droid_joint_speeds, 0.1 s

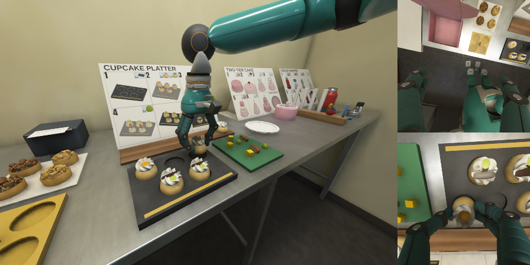R joints 79 73 -76 111 87 -76 -28, 434 -266 53, -1 1 -100, 13 99 1, 36, tips 0 -27 145, 12 26 146, -12 26 147. L joints 117 73 -60 101 -58 115 -26, 383 215 412, -1 -1 -100, 0 -100 1, 126, tips 0 75 145, 12 -74 147, -12 -74 147. Torso joints 469. Base. Head -39 24. Camera 179 -59 234, 71 -58 -41, -63 -77 0

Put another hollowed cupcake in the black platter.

[-0.09, -0.08, -0.04, -0.07, -0.10, 0.08, 0.01, 0.83, 0.000, 0.000, 0.000, 0.000, 0.000, 0.000, 0.000, 0.000, 0.000, 0.00, 0.00, 0.00, 0.00, 0.00, 0.00, 0.00, 0.00, 0.000, 0.000, 0.000, 0.000, 0.000, 0.000, 0.000, 0.000, 0.000, 0.000, 0.000, 0.000, 0.00, 0.00, 0.00]
